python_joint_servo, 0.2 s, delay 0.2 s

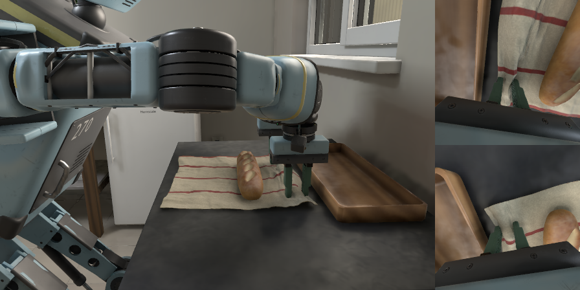R joints 126 22 -104 82 -85 78 -32, 580 -111 13, 1 1 -100, -100 0 -1, 24. L joints 122 24 -98 83 91 -82 -32, 576 116 13, 1 0 -100, -100 0 -1, 19. Torso joints 335. Base. Camera 423 -772 309, -1 96 -27, 100 1 -2
right.servo_j([2.193, 0.392, -1.812, 1.423, -1.481, 1.357, -0.556])
right.gripper.move(0.024)
left.servo_j([2.130, 0.420, -1.714, 1.444, 1.587, -1.427, -0.550])
left.gripper.move(0.019)
torso.move(0.335)
base.move(0.000, 0.000, 0.000)

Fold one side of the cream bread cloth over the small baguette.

right.servo_j([2.191, 0.400, -1.814, 1.449, -1.480, 1.358, -0.532])
right.gripper.move(0.010)
left.servo_j([2.125, 0.433, -1.719, 1.479, 1.579, -1.424, -0.528])
left.gripper.move(0.009)
